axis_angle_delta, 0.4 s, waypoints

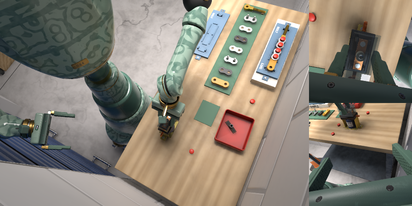R 298 -158 179, 38 82 -42, 90 -43 -3, 110. L 403 190 104, 19 -25 -95, -80 -60 0, 41. Base. Camera 655 156 925, -38 2 -92, 41 90 -15

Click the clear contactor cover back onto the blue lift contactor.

right position: 0.0 0.0 0.0
left position: 0.0 0.0 -1.7; rotation: 0.28 -0.95 0.11 0.1; gripper: 3.1
base: 0.0 0.0 0.0
